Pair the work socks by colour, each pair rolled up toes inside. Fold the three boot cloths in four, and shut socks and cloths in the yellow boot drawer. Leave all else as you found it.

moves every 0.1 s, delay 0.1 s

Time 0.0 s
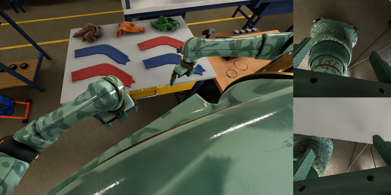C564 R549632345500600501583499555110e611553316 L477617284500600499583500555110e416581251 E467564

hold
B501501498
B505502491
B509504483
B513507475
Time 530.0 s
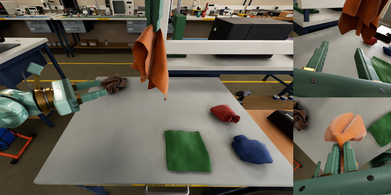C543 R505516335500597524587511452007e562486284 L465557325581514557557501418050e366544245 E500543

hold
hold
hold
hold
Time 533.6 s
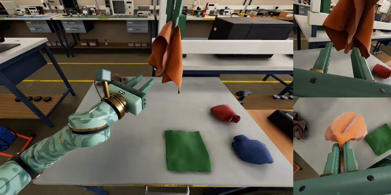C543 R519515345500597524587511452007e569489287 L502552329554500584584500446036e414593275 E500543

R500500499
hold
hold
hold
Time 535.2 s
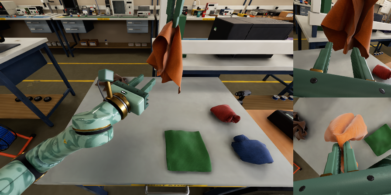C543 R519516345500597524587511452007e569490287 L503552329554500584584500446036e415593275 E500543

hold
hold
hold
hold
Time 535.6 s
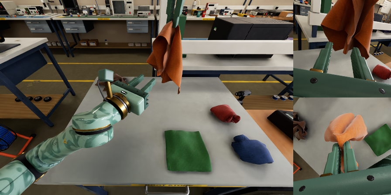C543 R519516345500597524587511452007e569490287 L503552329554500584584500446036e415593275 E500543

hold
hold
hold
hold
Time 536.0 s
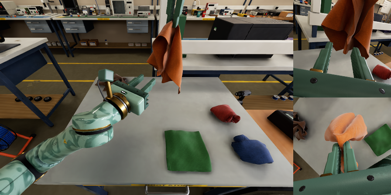C543 R519516345500597524587511452007e569490287 L503552329554500584584500446036e415593275 E500543

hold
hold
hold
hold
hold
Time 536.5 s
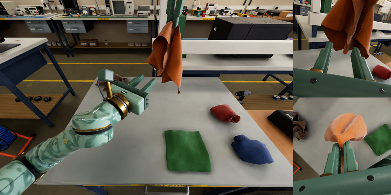C543 R519516345500597524587511452007e569490287 L503552329554500584584500446036e415593275 E500543

L502500502
L504501504
L505501507
L506501508
L507501509
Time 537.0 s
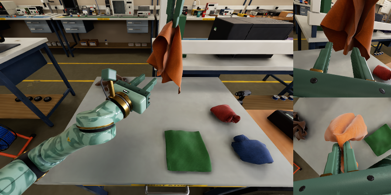C543 R519516345500597524587511452007e569490287 L505552332554500584584500446036e416593276 E500543

L507501509
L506500510
L506499510
L506499509
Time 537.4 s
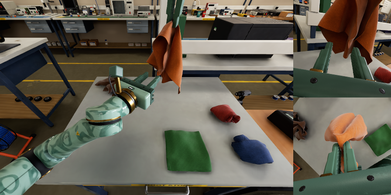C543 R519516345500597524587511452007e569490287 L508553336554500584584500446036e419592278 E500543

L506500509
L503499510
L500498510
L498496509
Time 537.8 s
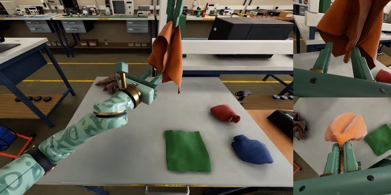C543 R519516345500597524587511452007e569490287 L509553341554500584584500446036e420591280 E500543

L497494507
L498493504
L499494501
L500496500
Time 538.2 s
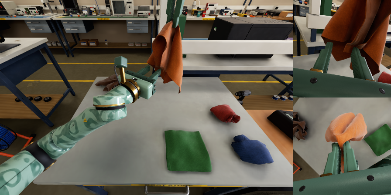C543 R519516345500597524587511452007e569490287 L508551344554500584584500446036e420589282 E500543

Le498497502
hold
hold
hold
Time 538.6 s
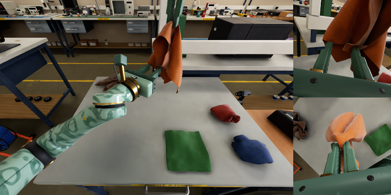C543 R519516345500597524587511452007e569490287 L508550344554500584584499446036e419588282 E500543

hold
hold
hold
hold
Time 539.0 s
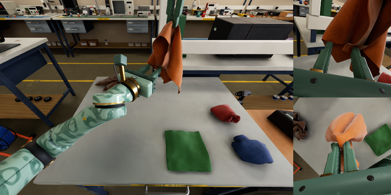C543 R519516345500597524587511452007e569490287 L508550344554500584584500446036e419588282 E500543

hold
hold
hold
hold
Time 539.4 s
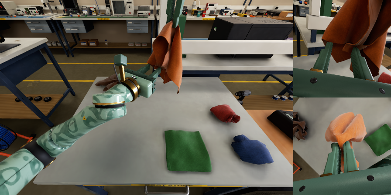C543 R519516345500597524587511452007e569490287 L508550344554500584584500446036e419588282 E500543

hold
hold
L502500498
L503500496
L505500495
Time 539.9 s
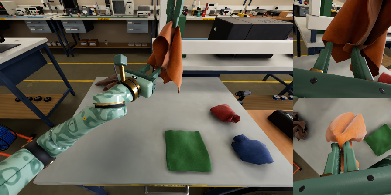C543 R519516345500597524587511452007e569490287 L509550344554500584584500446036e420588282 E500543

L506499494
L505499495
L503500497
L502500498
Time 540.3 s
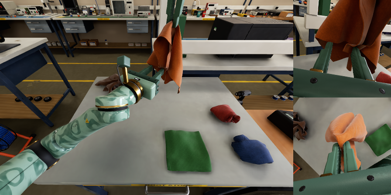C543 R519516345500597524587511452007e569490287 L511550342554500584584500446036e422589282 E500543

hold
hold
hold
hold
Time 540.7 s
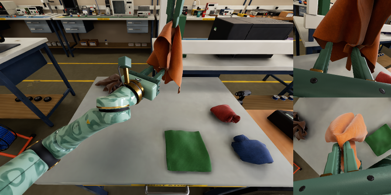C543 R519516345500597524587511452007e569490287 L511550341554500584584500446036e423590282 E500543

hold
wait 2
L497500495500500500509
L494501491
L491502487
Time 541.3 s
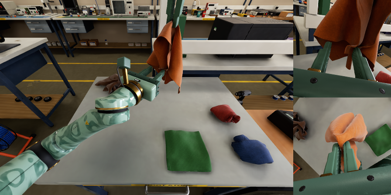C543 R519516345500597524587511452007e569490287 L510551339554500584584499446045e421590281 E500543

L490505486
L490510488498500502500
L491515491496500503500
L493518493496501503500e487501493
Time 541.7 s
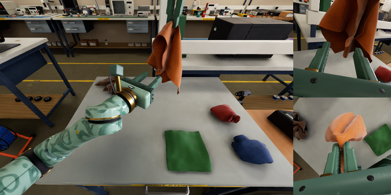C543 R519516345500597524587511452007e569490287 L506555335554504584584500446045e417593277 E500543

L495520495496501503500e488501494
L496521497496501503500e491502493
L497521498496500503500e492502493
L497521499496500503500
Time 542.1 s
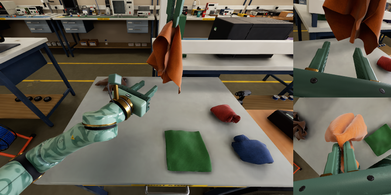C543 R519516345500597524587511452007e569490287 L504563333555511583583500445045e413593274 E500543

L497521500496501503500
L497521503496502503500
L497520505496501502500
L498515504497501502500
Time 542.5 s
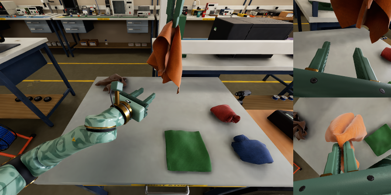C543 R519516345500597524587511452007e569490287 L503573334555518581583500444045e409593271 E500543

L499510503498501502500
hold
L500501500
hold
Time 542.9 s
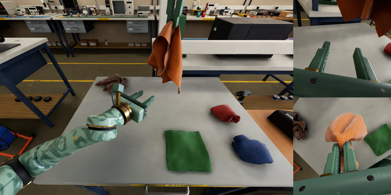C543 R519516345500597524587511452007e569490287 L502576335556521580582500443045e408593271 E500543

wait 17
Le499497503
Le492486510
L500499500e486474517
Le485468519
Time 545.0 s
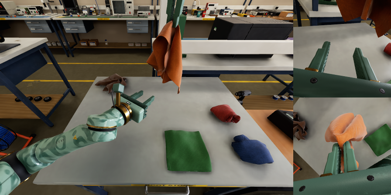C543 R519516345500597524587511452007e569490287 L503576335556521580582500443045e405587275 E500543

L500499499e487466519
Le490465518
Le492464518
Le494464517
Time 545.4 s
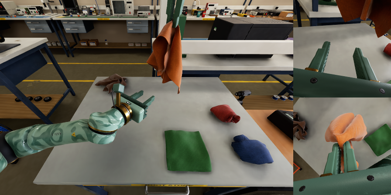C543 R519516345500597524587511452007e569490287 L503576335555521581582500443045e401573283 E500543

Le497464515
L500499500e499471511
Le500485506
hold
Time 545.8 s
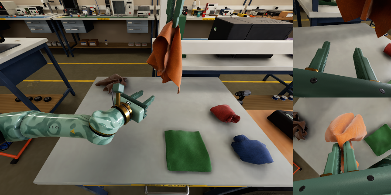C543 R519516345500597524587511452007e569490287 L502576335556521581582500443045e400563287 E500543

hold
hold
hold
hold
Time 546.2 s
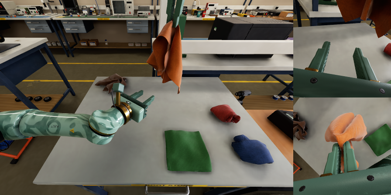C543 R519516345500597524587511452007e569490287 L502576335556521580582500443045e400561288 E500543

hold
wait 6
R500496499 L504496497501500499500
R500493499 L508493495503499498500
R500490499 L512490493504499497500
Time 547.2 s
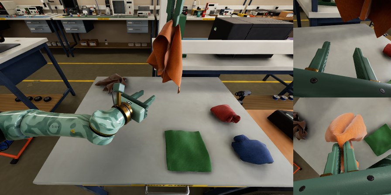C543 R519515345500597524587511452007e569489286 L504575335556520581582500443045e400562288 E500543

R500488499 L516488492505500496500
R500488499 L517487492505500496500e517507506
R499489499 L518487492505499496500e519507507
R500490500501500500500 L518488493506499496500e520509506
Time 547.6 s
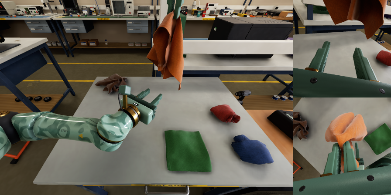C543 R519510345500597524587511452007e566488285 L510570332556511582583500444045e406566290 E500543

R500491500 L519488494506499496500
R500491499 L519488495506499496500
R500492499 L519489496506499496500
R500493499 L520490496507500496500
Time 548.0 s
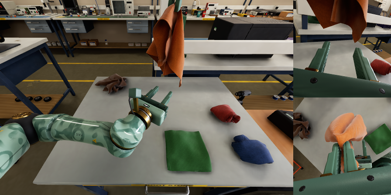C543 R519506345500597524587512452007e563486284 L520565329555499584584500445045e418571293 E500543

R500495500e496503502 L520491497506500496500e521506504
R500496500e497504503 L515493497505500496500e517503503
L510495498504499498500
L505497499
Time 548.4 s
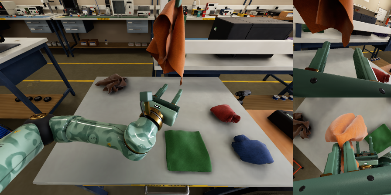C543 R519504345500597524587512452007e561487285 L526562329554490584584500446045e426573294 E500543

hold
R500499499
hold
hold
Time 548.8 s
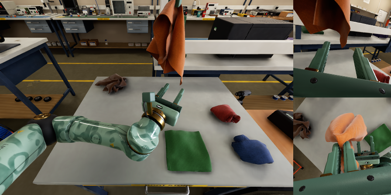C543 R519504345500597524587512452007e561487285 L527561329554490584584500446045e426573294 E500543

hold
hold
hold
hold
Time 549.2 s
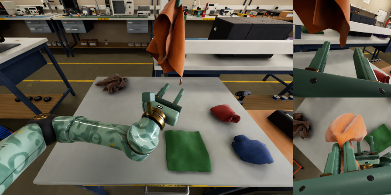C543 R519504345500597524587512452007e561487285 L527561329554490584584500446045e426573294 E500543

hold
hold
L503499503
L506498507
L509498512
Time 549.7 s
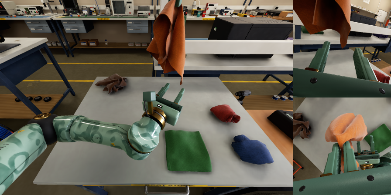C543 R519504345500597524587512452007e561487285 L528561330554490584584500446045e427573294 E500543

L510498514
L511498515e509492505
L511498515e509491505
L511498515e509492504
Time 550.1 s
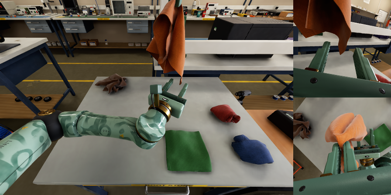C543 R519504345500597524587512452007e561487285 L532561336553489584584500446045e430571296 E500543

L511498514e509494504
L508499511e507495503
L506499507
L503499503
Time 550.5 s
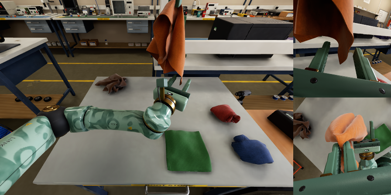C543 R519504345500597524587512452007e561487285 L536560342553490584584500446045e434568298 E500543

hold
hold
hold
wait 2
L500499499500500499460
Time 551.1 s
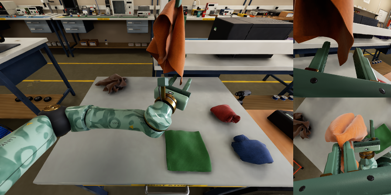C543 R519504345500597524587512452007e561487285 L537560343554490584584500446045e435568298 E500543

L500499499500500499460
L500500500500500500463
hold
L500499499
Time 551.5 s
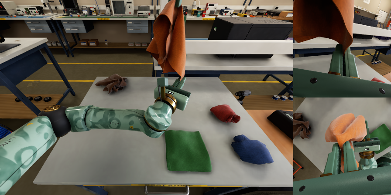C543 R519504345500597524587512452007e561487285 L537561343553489584584500446002e435568298 E500543

hold
hold
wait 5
R501502499500499500500 L493502499499501502500
R502505499501498500500 L484504499498501504500
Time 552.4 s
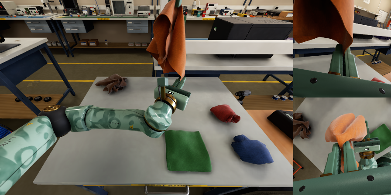C543 R519505345500597524587512453007e562487285 L536561343554491584584500446002e434568298 E500543

R502508500502497500500 L476506500497501505500e473490500
R503510499502496501500 L471506499496502507500
R504511499502495501500 L469506499496502508500
R504511499503495500500 L468505499496502508500e465482495
